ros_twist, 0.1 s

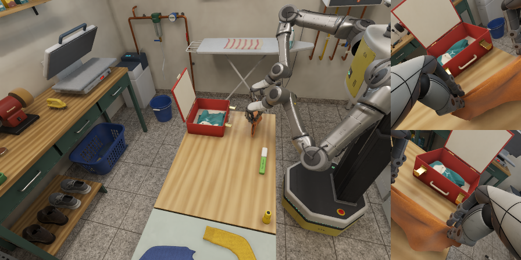R 571 -45 127, 1 7 -100, 99 11 2, 4, tips 16 35 135, 26 54 135, 7 56 136, -11 52 132. L 568 126 128, 2 -7 -100, -100 7 -2, 3, tips 16 -36 135, 24 -53 135, 7 -57 135, -11 -51 131. Base. Camera 518 1099 934, 29 -68 -67, -95 -31 -10

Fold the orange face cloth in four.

right_twist: {linear: {x: 0.000, y: 0.000, z: 0.003}, angular: {x: 0.00, y: 0.00, z: 0.00}}
right_gripper: {position: 0.000}
right_thumb: {thumb_x: 0.000, thumb_y: 0.000, thumb_z: 0.000}
right_index: {index_x: 0.000, index_y: 0.000, index_z: 0.000}
right_middle: {middle_x: 0.000, middle_y: 0.000, middle_z: 0.000}
right_ring: {ring_x: 0.000, ring_y: 0.000, ring_z: 0.000}
left_twist: {linear: {x: -0.002, y: -0.001, z: 0.005}, angular: {x: 0.00, y: 0.00, z: 0.00}}
left_gripper: {position: 0.000}
left_thumb: {thumb_x: 0.000, thumb_y: 0.000, thumb_z: 0.000}
left_index: {index_x: 0.000, index_y: 0.000, index_z: 0.000}
left_middle: {middle_x: 0.000, middle_y: 0.000, middle_z: 0.000}
left_ring: {ring_x: 0.000, ring_y: 0.000, ring_z: 0.000}
cmd_vel: {linear: {x: 0.000, y: 0.000}, angular: {z: 0.00}}
